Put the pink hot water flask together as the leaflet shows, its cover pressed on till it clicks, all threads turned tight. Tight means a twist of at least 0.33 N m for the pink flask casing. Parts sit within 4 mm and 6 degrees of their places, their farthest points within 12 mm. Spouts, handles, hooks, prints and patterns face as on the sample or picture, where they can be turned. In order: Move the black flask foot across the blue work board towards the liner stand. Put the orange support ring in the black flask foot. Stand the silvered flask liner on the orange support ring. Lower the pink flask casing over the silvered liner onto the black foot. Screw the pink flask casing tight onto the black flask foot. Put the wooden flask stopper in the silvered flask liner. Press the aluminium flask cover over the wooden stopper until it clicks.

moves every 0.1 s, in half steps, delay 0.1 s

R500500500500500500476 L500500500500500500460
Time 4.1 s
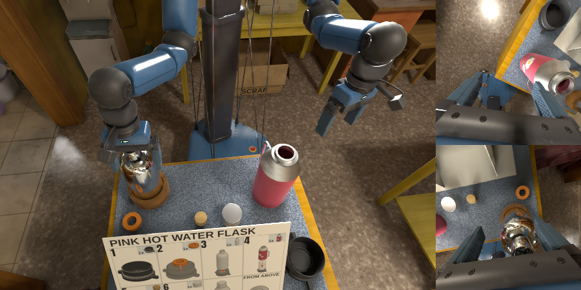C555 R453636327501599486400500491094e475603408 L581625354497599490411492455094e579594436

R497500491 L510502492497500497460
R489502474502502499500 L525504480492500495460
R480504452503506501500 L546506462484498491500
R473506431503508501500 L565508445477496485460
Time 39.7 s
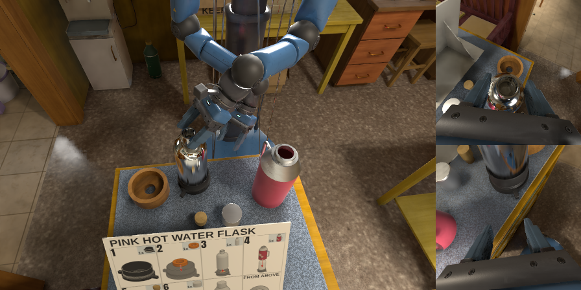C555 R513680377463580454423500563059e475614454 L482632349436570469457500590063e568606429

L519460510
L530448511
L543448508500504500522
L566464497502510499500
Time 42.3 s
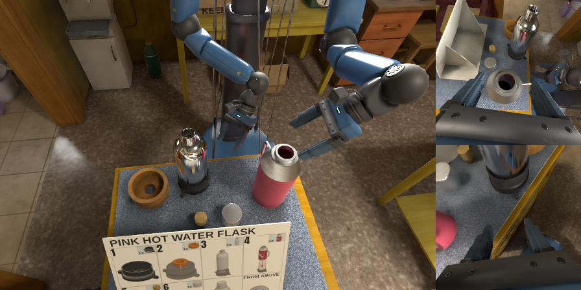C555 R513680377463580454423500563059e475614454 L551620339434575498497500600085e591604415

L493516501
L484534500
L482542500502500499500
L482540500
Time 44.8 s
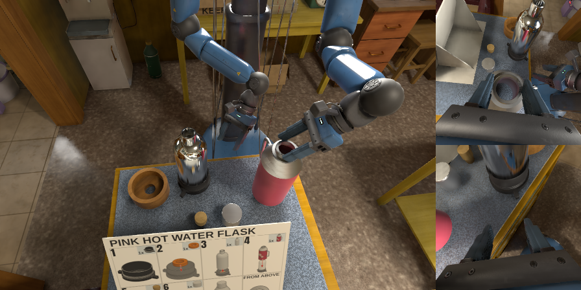C555 R513680377463580454423500563059e475614454 L545626338435576498495499600054e588604417

L450414490500478500500
L441410487500474500500
L440410485498476501500
L440412485498480501500
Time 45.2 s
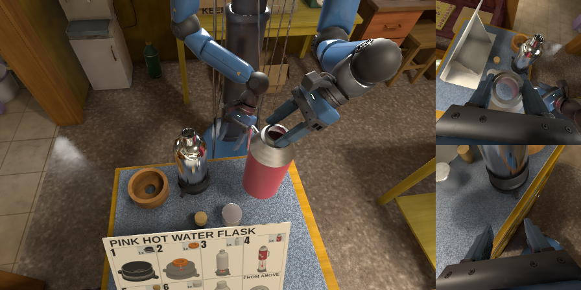C555 R513680377463580454423500563059e475614454 L533607336436576486478499598054e584602413

L440412485498482501500
L439414484498486501500
L439414484498490501500
L439412484498492501500
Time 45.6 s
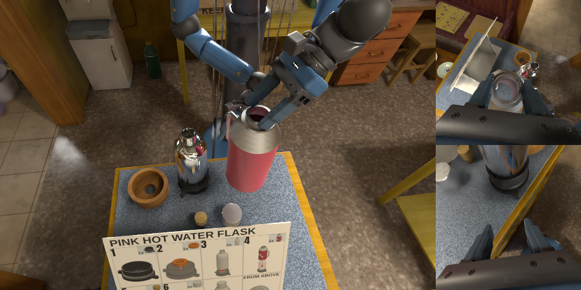C555 R513680377462580454423500563059e475614454 L519589332439576478466500594054e575596405

L439412484
L437414485498496501500
L434418493
L431424506498496501500
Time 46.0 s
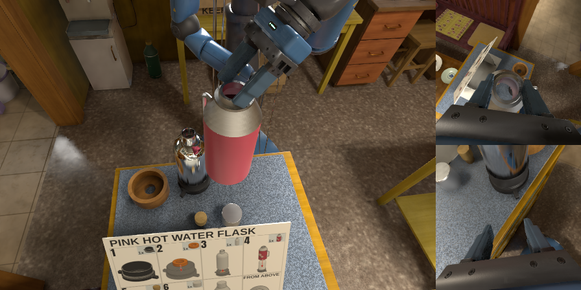C555 R513680377462580454423500563059e475614454 L505570328439576475462500593054e565584395

L427436528498494501500
L425454551501492502500
L434478570501492502500
L447498577498492501500
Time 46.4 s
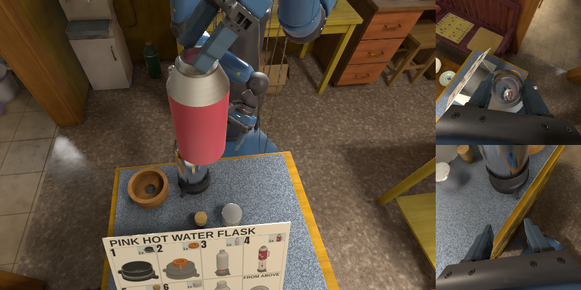C555 R513680377463580454423500563059e475614454 L489558336441576473458500591054e552575394

L465508564498494501500
L479508547500496500500
L493504522
L500500506501500502500
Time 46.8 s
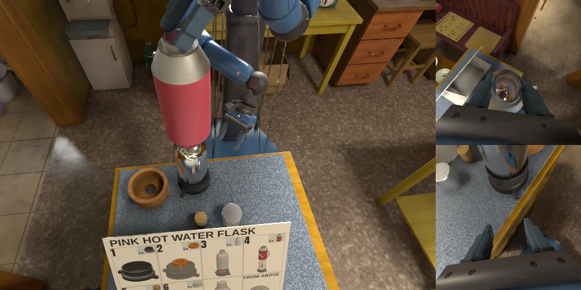C555 R512680377463580454423500563059e475614454 L482560349442575469454500589054e546580403

hold
hold
hold
hold
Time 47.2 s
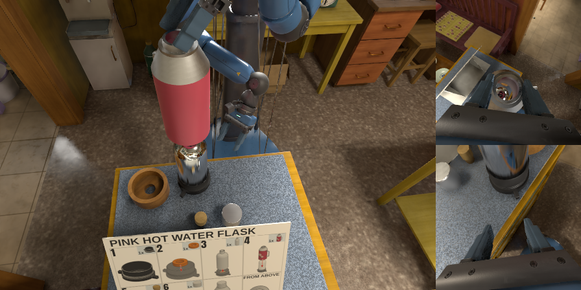C555 R513680377463581454423500563059e475614454 L482560348442575470454500589054e546580403

L500496503
L500496503
L500498503
hold
hold
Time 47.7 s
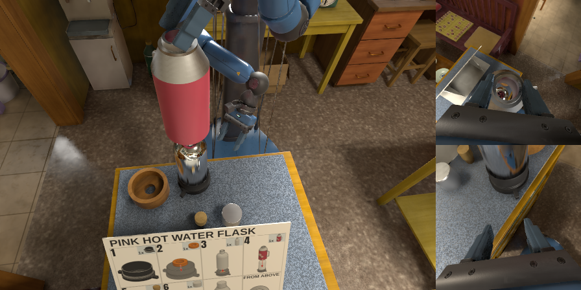C555 R513680377463580454423500563059e475614454 L482560349442575470454500589054e546580403

hold
L501518502
L503540500
L504554499
L503560500502500499500
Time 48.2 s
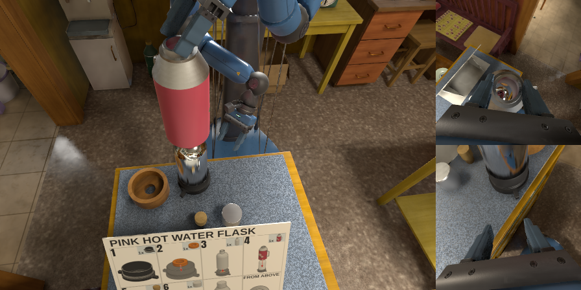C555 R512680377463580454423500563059e475614454 L482565349441575470454500589054e548583405

L501564502
L501566502
L501572502
L501578502
